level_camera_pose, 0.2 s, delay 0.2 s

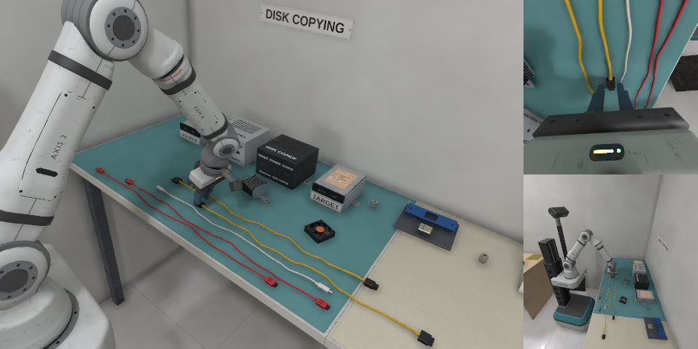R -128 603 802, -27 94 21, -61 0 -79, 23. Base. Camera 637, 4 54 84, 100 -7 0
R468651450473594521439500421023 B500500500

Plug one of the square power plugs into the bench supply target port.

R468655450473594521439500421000
